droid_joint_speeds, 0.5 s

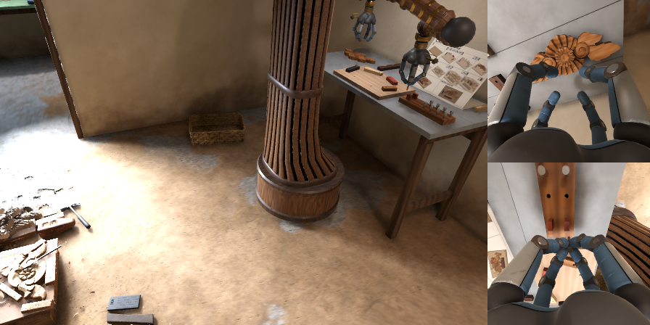R joints 79 72 -120 134 56 -83 -74, 423 -305 126, 1 0 -100, -71 70 -1, 11, tips 0 -14 178, 16 0 178, 0 16 178, -14 0 179. L joints 64 65 -91 90 65 -89 -37, 687 434 142, 0 0 -100, -44 90 0, 62, tips 0 41 179, 41 0 179, 0 -41 179, -41 0 178. Torso joints 464. Base. Camera -1059 -1568 808, 31 75 -58, 93 -37 1

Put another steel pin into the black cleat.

[-0.49, -0.30, 0.07, 0.03, -0.14, -0.29, 0.49, 1.00, 0.000, 0.000, 0.000, 0.000, 0.000, 0.000, 0.000, 0.000, 0.000, 0.000, 0.000, 0.000, 0.00, 0.00, 0.00, 0.00, 0.00, 0.00, 0.00, 0.68, 0.000, 0.000, 0.000, 0.000, 0.000, 0.000, 0.000, 0.000, 0.000, 0.000, 0.000, 0.000, 0.000, 0.000, 0.000, 0.000]
